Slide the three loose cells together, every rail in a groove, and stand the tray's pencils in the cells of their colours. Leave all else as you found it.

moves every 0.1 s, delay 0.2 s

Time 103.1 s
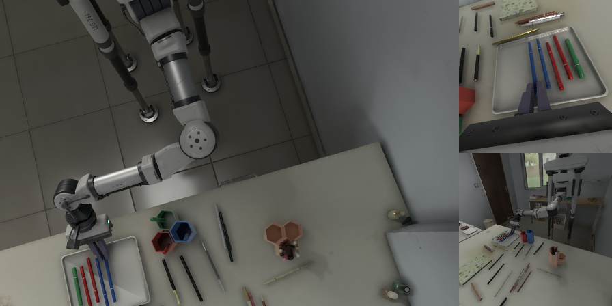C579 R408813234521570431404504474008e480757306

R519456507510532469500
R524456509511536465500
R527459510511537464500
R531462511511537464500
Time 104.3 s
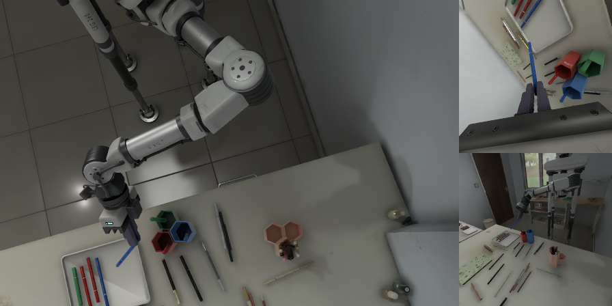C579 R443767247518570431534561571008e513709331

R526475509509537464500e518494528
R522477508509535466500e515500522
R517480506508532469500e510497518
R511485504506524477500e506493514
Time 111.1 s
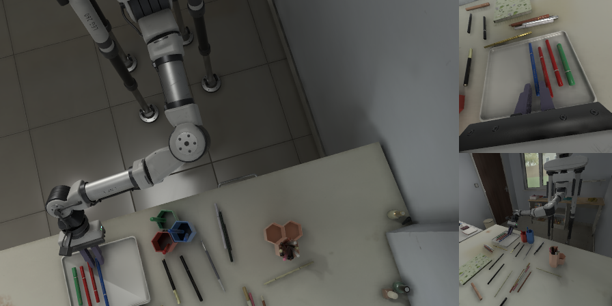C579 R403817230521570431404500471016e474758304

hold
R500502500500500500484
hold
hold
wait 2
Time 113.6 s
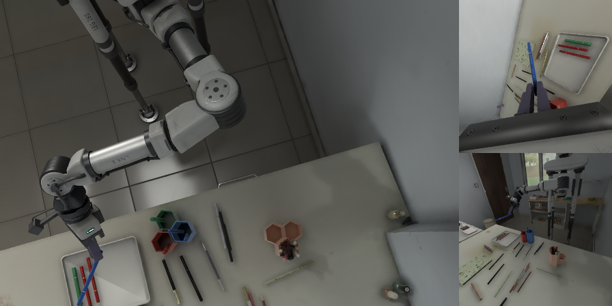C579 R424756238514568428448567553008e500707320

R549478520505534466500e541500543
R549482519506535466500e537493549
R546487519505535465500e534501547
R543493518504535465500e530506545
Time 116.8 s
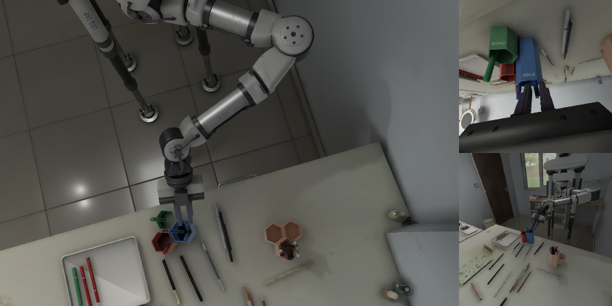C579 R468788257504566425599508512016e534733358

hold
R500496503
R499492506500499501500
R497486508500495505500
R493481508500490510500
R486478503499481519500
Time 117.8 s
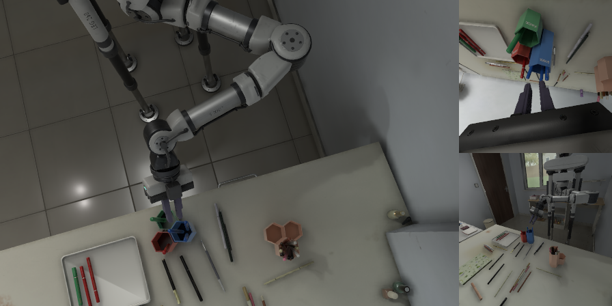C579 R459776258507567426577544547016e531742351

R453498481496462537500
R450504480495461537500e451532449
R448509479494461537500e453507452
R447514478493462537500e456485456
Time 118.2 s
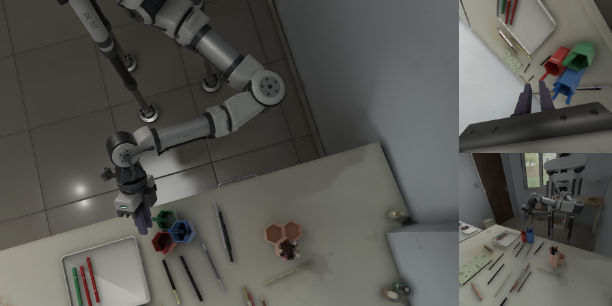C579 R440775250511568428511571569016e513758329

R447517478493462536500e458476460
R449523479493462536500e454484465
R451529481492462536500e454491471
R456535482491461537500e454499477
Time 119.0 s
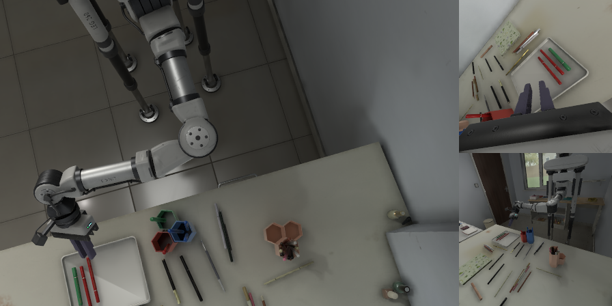C579 R401798235519569431403524497016e476754304

R491520496496485514500e489503498
R496510499498493507500e496499499
R499504500499498503500
hold
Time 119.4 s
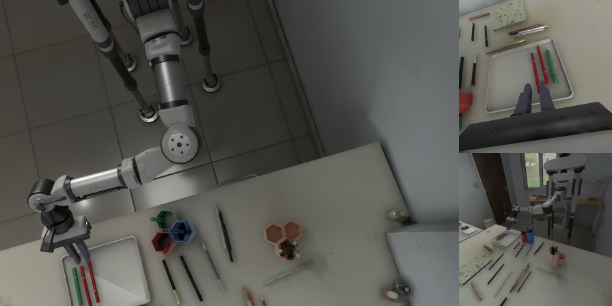C579 R396808233521570431404501471016e469756302

R501499500500500500500
R501500499
R501504497
R502510495
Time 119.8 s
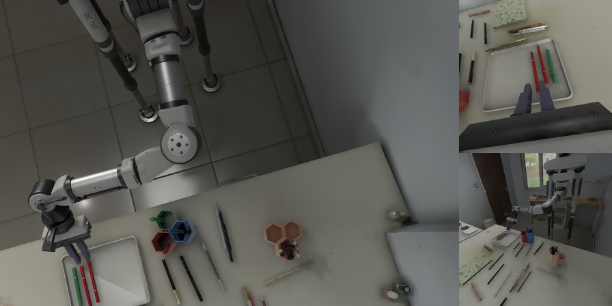C579 R396808233521570431404500471016e469756302

R502516494
R502520493
R501517496e497503500
R501511498e499497499
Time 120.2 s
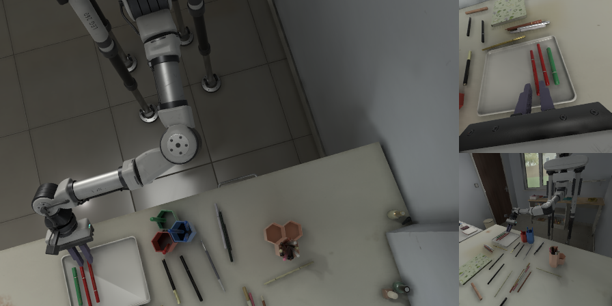C579 R397814230521570431404500471016e468759303

R500504500
hold
hold
R500500500500500500484
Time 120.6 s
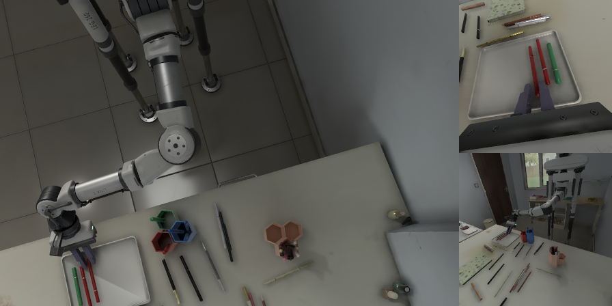C579 R397817230521570431404500471016e468758303

hold
hold
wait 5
R500495500500501499500
R501488500501503497500
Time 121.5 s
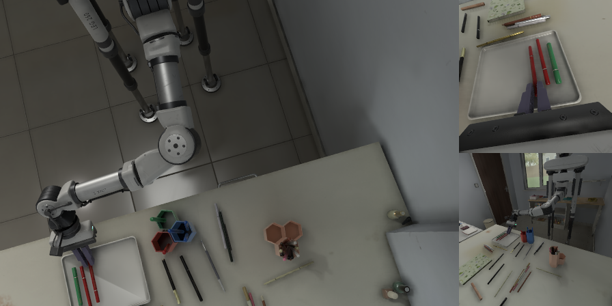C579 R397817230521570431404500471008e468758303

R504477501503510491500
R508468503505518484500
R513461504507527475500
R518459505509533469500
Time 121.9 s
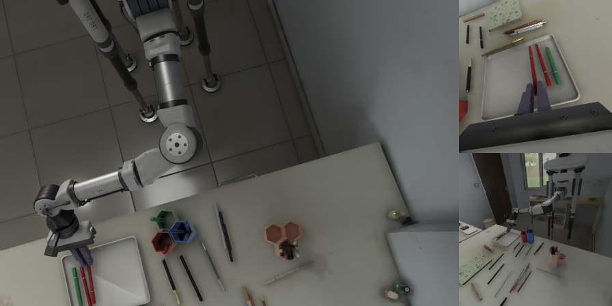C579 R399808230520569431402513485008e471750302

R523460507510537465500
R527463508510538464500
R530466510510538464500
R531468510510538464500
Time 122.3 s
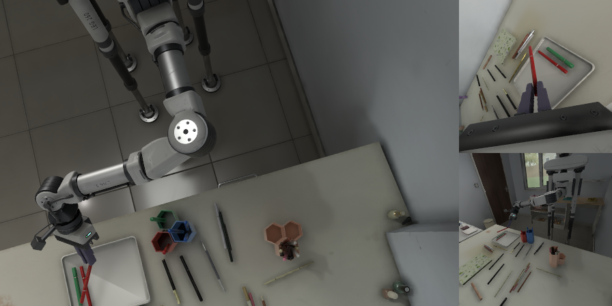C579 R408792233517569430425555537008e480728304

R533470511510539464500
R534472511509539463500e533470526
R535473511508539463500e539491526
R535475511508539464500e538500526
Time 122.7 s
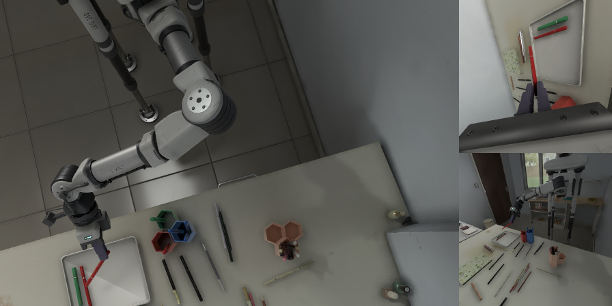C579 R421779238514570430492571570008e492709314

R533476510508539464500e535499527
R531477510507539463500e533501527
R528478509507539463500e527497526
R525479508507539464500e523498524
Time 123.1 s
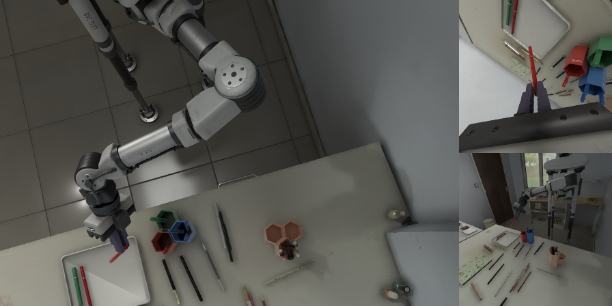C579 R435768242511571430564549560008e507708325

R520480506506537466500e518500520
R516482505505533469500e515500517
R511487503503525477500e510504511
R506492502502516485500e506502506
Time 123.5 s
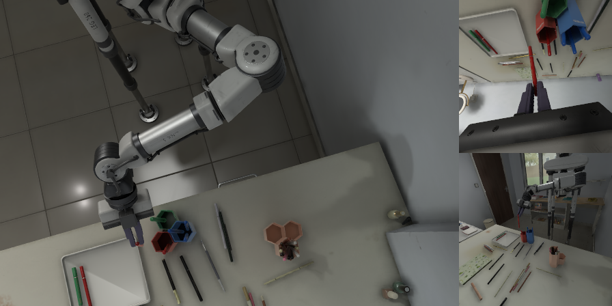C579 R444760245509571431598504518008e515708334

R503497501501508493500
hold
hold
hold
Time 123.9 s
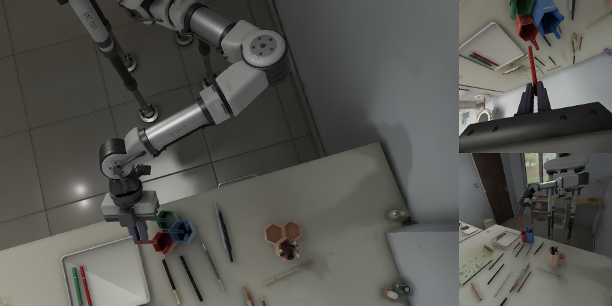C579 R446758246508571430600491502008e517708336

R499504500
R499510500
R499521500500500501500
R500530500
R500538500500500501500
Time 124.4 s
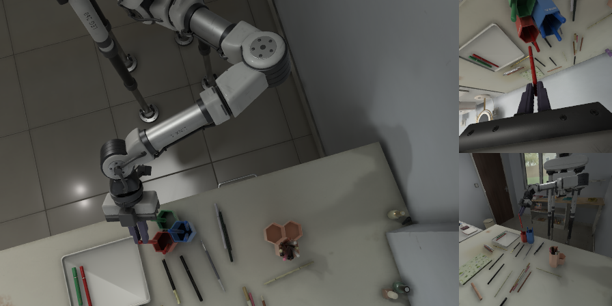C579 R446762246508571430600491502008e517710335

R500541500
R500542500
R500541501
R500535501e502523496
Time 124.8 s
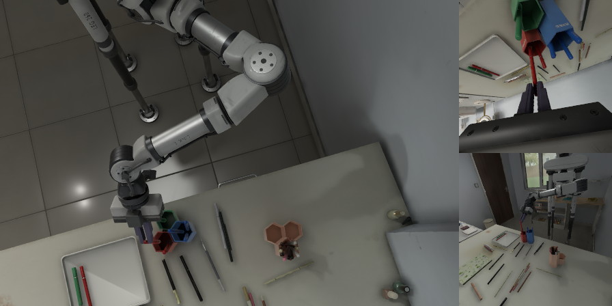C579 R446779246507571430600492502008e518719332

R500527500
R500517500
R500509500500500500510
R500504500500500500508
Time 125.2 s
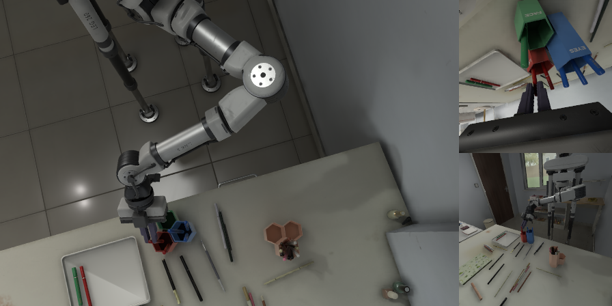C579 R446790246507571430600492502008e518727331

hold
hold
hold
hold
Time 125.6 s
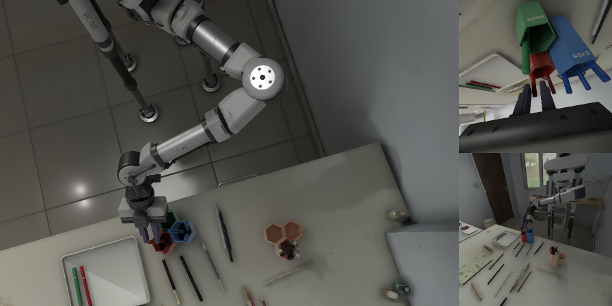C579 R446792246507571430600492502016e518727331

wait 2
R500496503
R499492506500499501500
R497487508500495504500
R495483508499490509500
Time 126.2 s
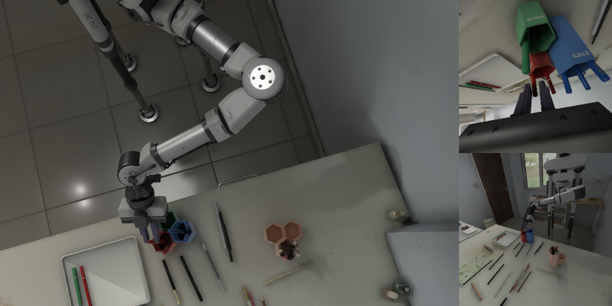C579 R446790247507572430600492502016e518726331

R491482504498482517500
R486483499496474524500
R481487494495468529500
R477491490495464532500
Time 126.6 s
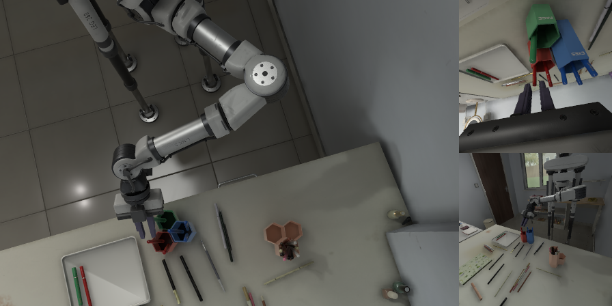C579 R443783249508572431597510522016e518730330

R473495487495463533500e474540475
R470498486494463534500e468542475
R468501485493463534500e463541476
R466504485493463533500e461533477
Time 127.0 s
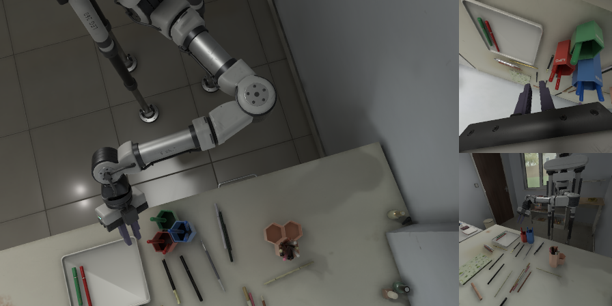C579 R433780245511571431560551562016e507746320

R464508485492463533500e462519478
R464511484492463534500e465497478
R464514484492463534500e466489479
R465516485491463534500e464492481
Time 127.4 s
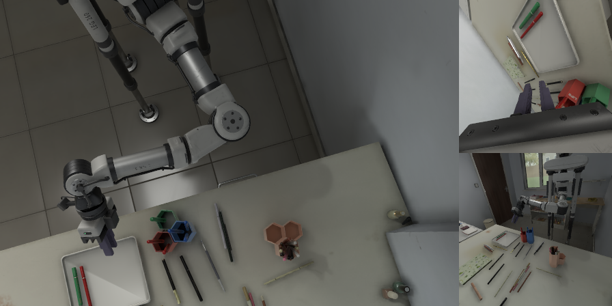C579 R418782238514571431491571570016e492754311

R467520486491463534500e464503485
R469524486491463534500e464507488
R471528487490463534500e468506491
R474530489490464533500e471504493
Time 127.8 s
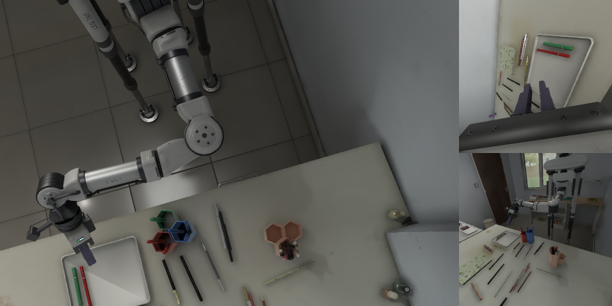C579 R404790232518570431428557539016e477754304

R480531491490466531500e475506495
R484529493491470528500e478504496
R489522496493478521500e485505498
R494514498496486514500e491503499
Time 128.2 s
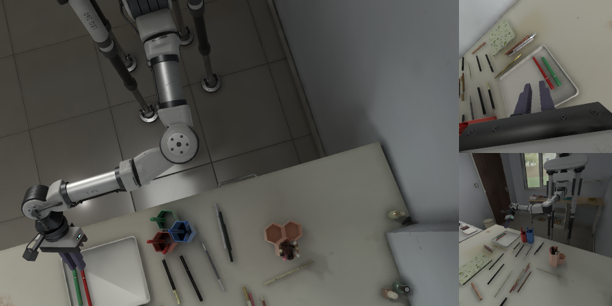C579 R394803227521570431402518489016e465756301

R498508499498493507500e497501500
hold
hold
hold
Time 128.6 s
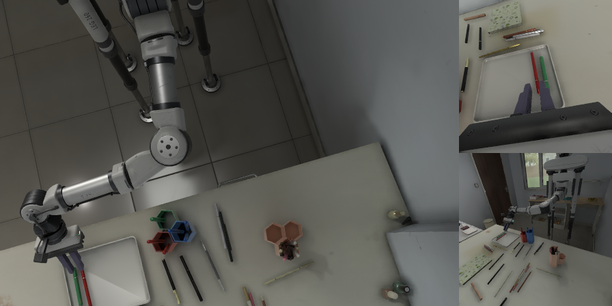C579 R392808226521569431404500471016e463756301

R501504498
R502510496
R503516495e497500499
R503519494e497495498
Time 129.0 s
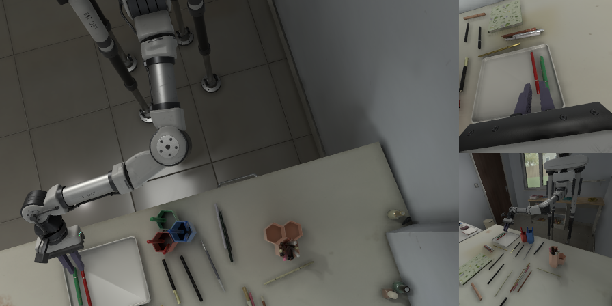C579 R392810226521570431404500471016e462757301

R502516496e498496499
R501511499
R500505500
hold
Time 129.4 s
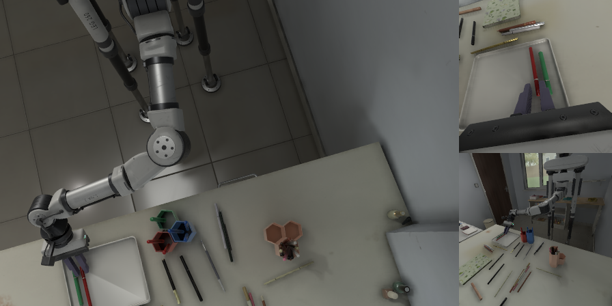C579 R393816224521569431404500471016e461756301

hold
R500500500500500500484
hold
hold
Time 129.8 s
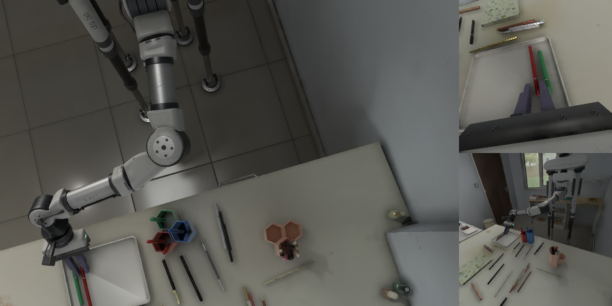C579 R393817224521569431404500471016e461757301

hold
hold
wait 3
R500495500
R500488500501501499500
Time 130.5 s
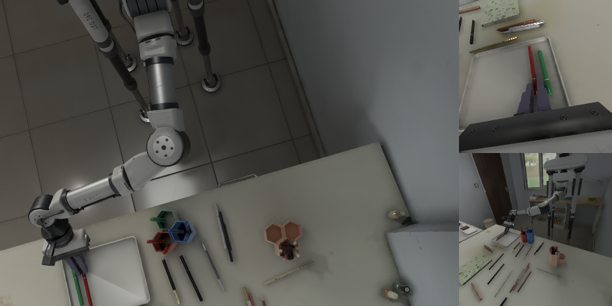C579 R393817224521569431404500471009e461757301

R501475500501504496500
R502462501502508493500
R503451501503512489500
R504444502504516485500
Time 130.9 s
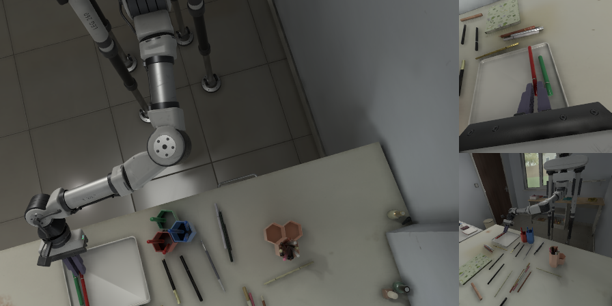C579 R393807224521569431403506477009e463751300

R507442503505519482500
R511442505506522480500
R515444507506525477500
R520447509506528474500
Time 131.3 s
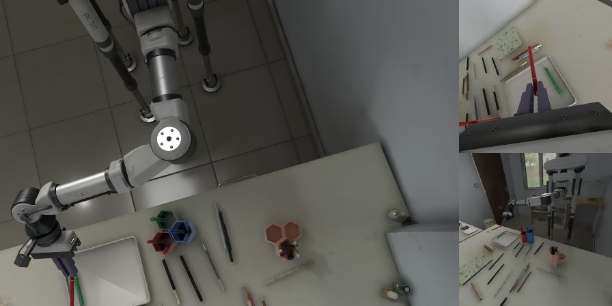C579 R396783226519569430405530504009e469733300

R527451512507530471500
R532455514507532469500
R536461516507534467500
R539467518507535466500e541475528
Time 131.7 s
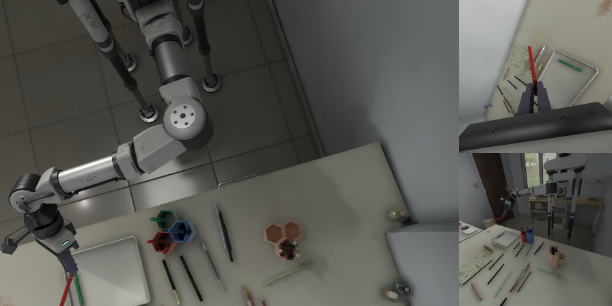C579 R407762230516568429435562544009e481713307

R542473519507535465500e545494527
R543479519506535465500e545500529
R542483519506535465500e543497533
R540486519506535465500e540502533
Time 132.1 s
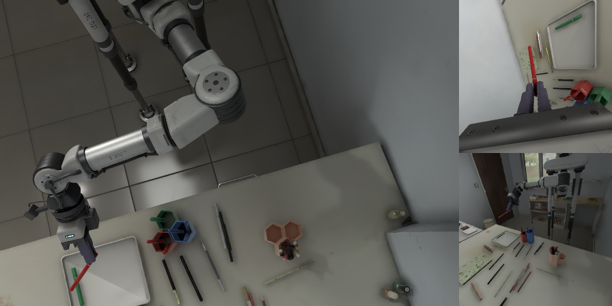C579 R424750238513567427500573568009e499706319

R538491517505535465500e535499534
R535498515504535465500e533506532
R530505513504535464500e527503530
R525512511504535465500e520496529
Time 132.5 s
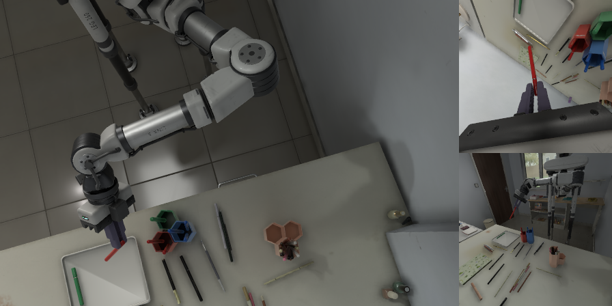C579 R440746246509567426566552554009e514706333

R519520509503533467500e516504521
R513524507502529470500e513511513
R508522503501521478500e507507507
R504516501501514486500e502500504
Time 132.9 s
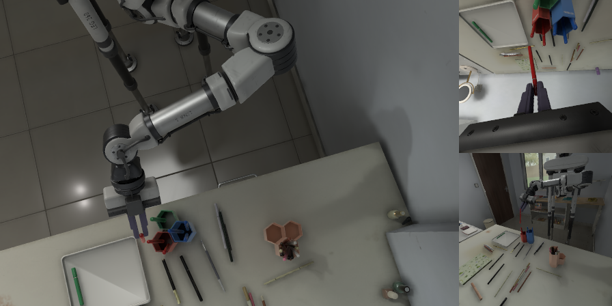C579 R448754250505566425598510515009e521709342

R501508501501507493500
hold
hold
hold
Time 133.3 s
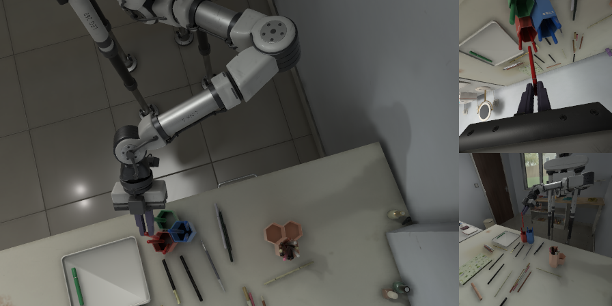C579 R449758250504566425600496502009e522708344

R500504500
R500510499
R500520499
R500529499
R499538500
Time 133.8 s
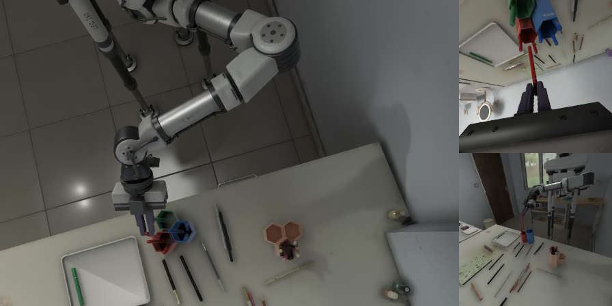C579 R449761250504566425600496503009e522710342

R499542501
R499543501
R500541500
R500535500
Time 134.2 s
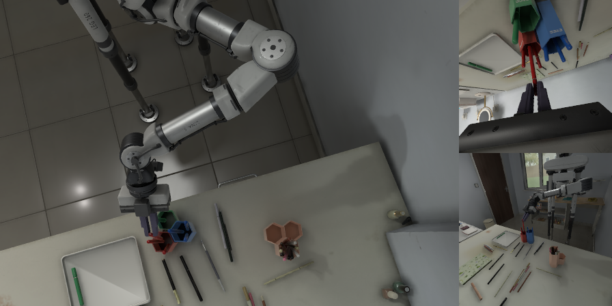C579 R449777250504566425600496503009e523720339

R500527501e501522497
R500517501e500516498
R501510500500500500510e501509500
R501504500499500500509e500503500
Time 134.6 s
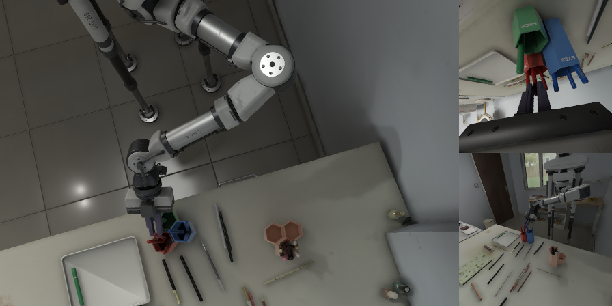C579 R449790250504566425600497503009e523729337

hold
hold
hold
hold
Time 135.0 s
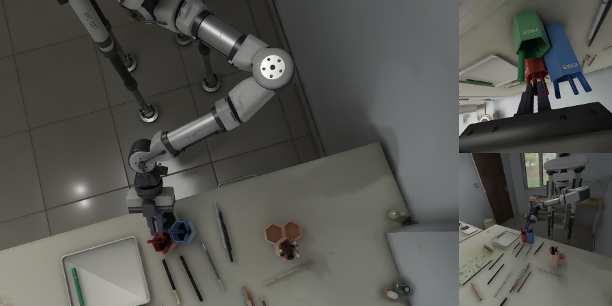C579 R449791250504565424600497503012e523730337

hold
hold
hold
R500497502
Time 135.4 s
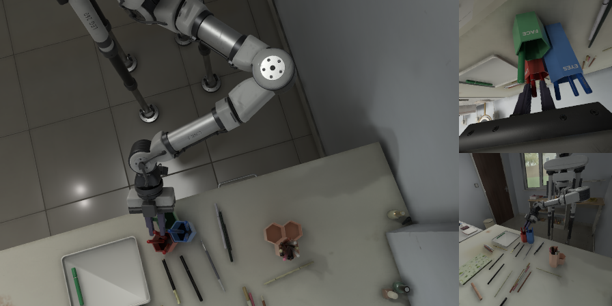C579 R449792250504565425600497503018e523730337

R499492505500499501500
R498485509500496504500
R496479509500491509500
R492475505499483518500
R486474499499476526500
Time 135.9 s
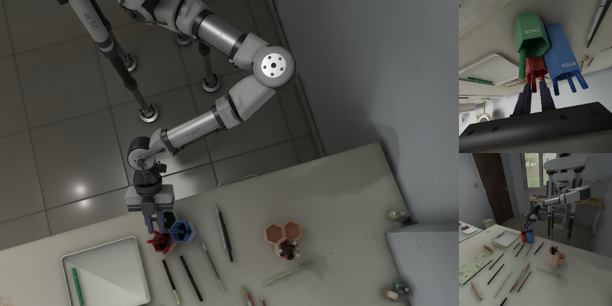C579 R449787253505566425600501507018e524728339

R480478493498470531500
R474484488497467534500
R468492485497465535500
R464497482497465536500
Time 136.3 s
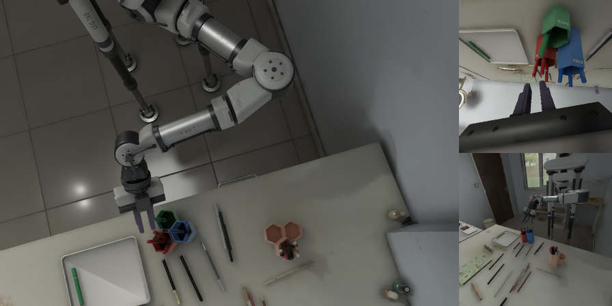C579 R442777252507566426583537541018e519739332

R460501481496465535500e456543466
R458505480495465535500e453531468
R456508480495465535500e455507469
R456510479495465535500e458489471
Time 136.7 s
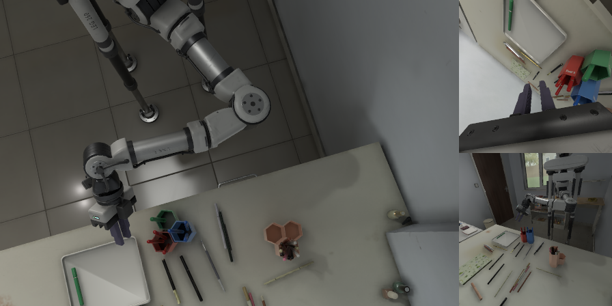C579 R427777244510568427526569568018e501755317

R456511479494465535500e457484473
R457514480493464535500e455492477
R460518481493464534500e457499482
R463523482493465534500e459502486
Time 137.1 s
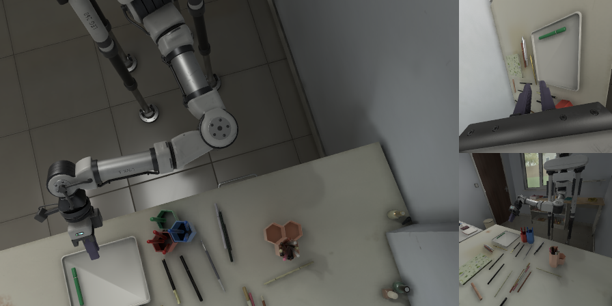C579 R408781235513568428456569557018e483751306

R467529484493465535500e464503490
R471535487493465534500e467505493
R478540490493467531500e473511497
R484541493493471527500e477509498
